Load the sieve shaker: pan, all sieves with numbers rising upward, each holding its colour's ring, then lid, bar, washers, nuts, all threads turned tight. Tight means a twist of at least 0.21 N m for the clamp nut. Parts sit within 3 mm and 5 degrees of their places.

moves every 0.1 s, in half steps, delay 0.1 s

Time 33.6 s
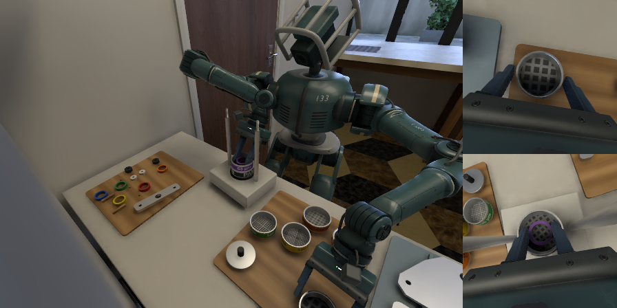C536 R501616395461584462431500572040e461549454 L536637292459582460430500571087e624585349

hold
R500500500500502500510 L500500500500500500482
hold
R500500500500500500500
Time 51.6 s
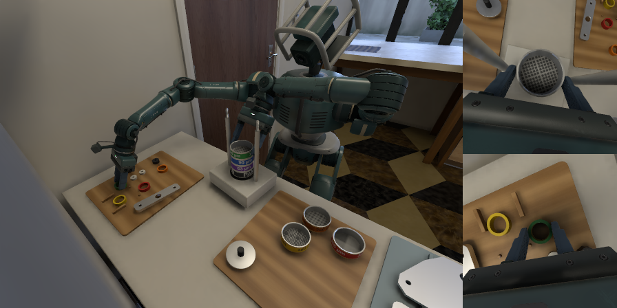C536 R388636394468591472434500576040e444578473 L503603397459582460431500572082e582550371

R544452519501504498500 L555476525
R569452528501506496500 L566486499
R585458534502506494500 L568496466
R594462535505506493500 L569504436
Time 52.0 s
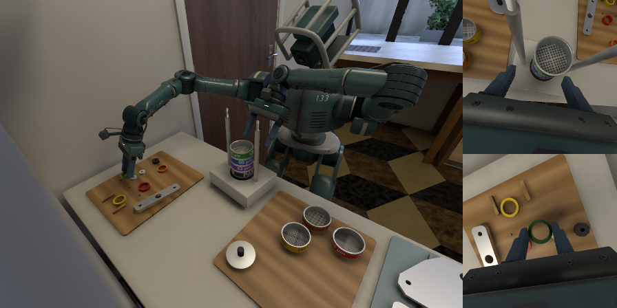C536 R399626398468591474437500577040e444573481 L515599399458581460431500572082e589546369

R595462538505506493500 L564510422501500498505
R595460538504506495500 L551522410501498498500
R595460538504506495500 L536534405500496500500e579540466
R595462538505506493500e507490533 L524542402e568542472
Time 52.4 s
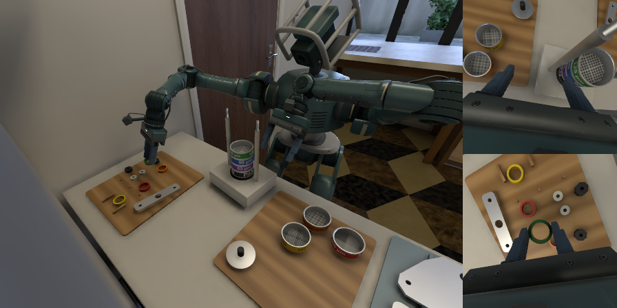C536 R419617407470592477440500580040e445571493 L527602381459582460430500572087e607552359

R595462538505506493500e506488528 L518544402500496500500e558544477
R593460537505506493500e507488522 L516544401
R593460537505506493500 L516546401498496499500
R595460538504506495500 L516546401498496499500
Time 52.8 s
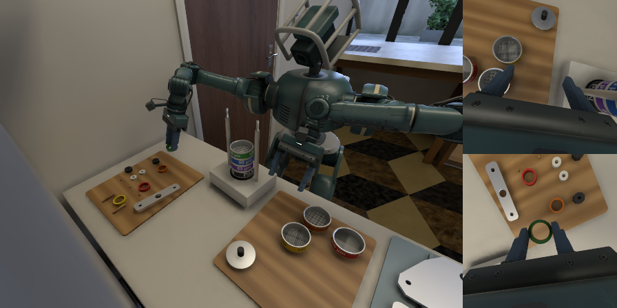C536 R439609415472594481444500583040e447569500 L531612360460582459429500570087e621561354

R595460538504506495500 L515546403500496500500
R595460538503506493500 L517546410
R595462536505506493500 L514548424500498500500
R599466527504506495500e512456485 L508544452
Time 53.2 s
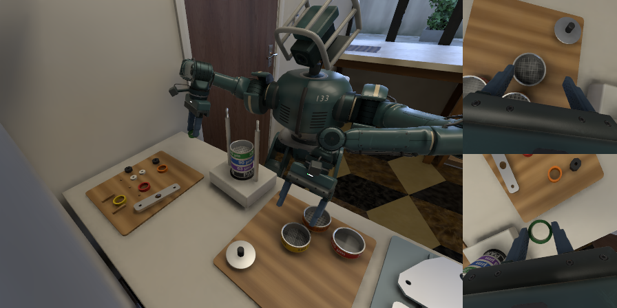C536 R459600423474595483448501585040e448566502 L535622340461582459427500568087e629571352

R604470514504504495500e517442472 L503538480
R607480495e520436454 L501522496497498501500
R605490478e524432436
R598496460500496500500e532430422 L500500500500500500500
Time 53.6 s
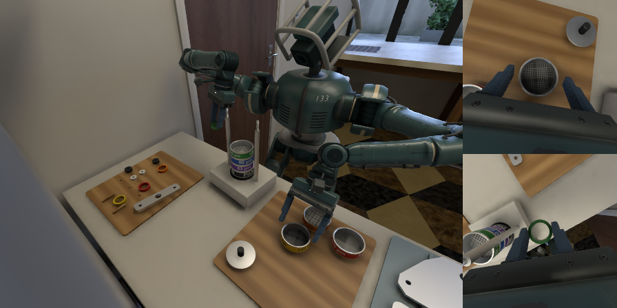C536 R481595425475596486450500587040e451555496 L535629336461582458426500568087e631575351

R595500446497492501500e539434414
R588500433497484503500
R573502421493478506500
R541504413490476509500
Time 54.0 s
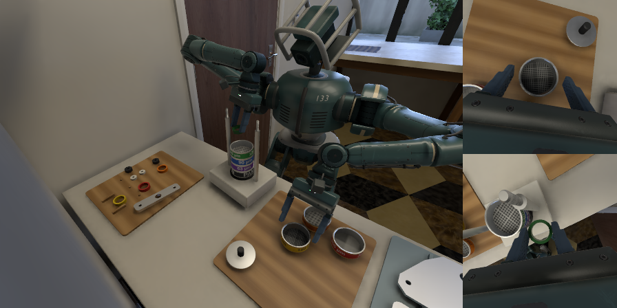C536 R500595413473595482443499582040e459541478 L535629336461582458427500568087e631575351

R511504414489478511500
R491504434490482509500
R483504455493488506500
R487500478
